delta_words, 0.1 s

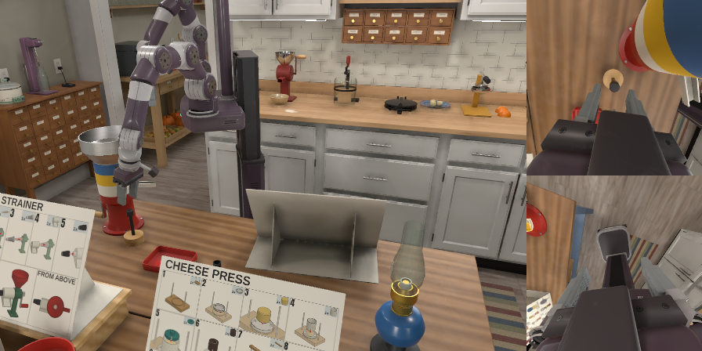R -498 421 1799, 0 100 0, -18 0 98, 94. L -475 627 1250, -22 97 10, 39 -1 92, 47. Base. Camera 1588, -1 40 91, 100 1 0

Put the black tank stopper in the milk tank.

R right 0 L left 5 down 7 away 2 cw 3 B500500500
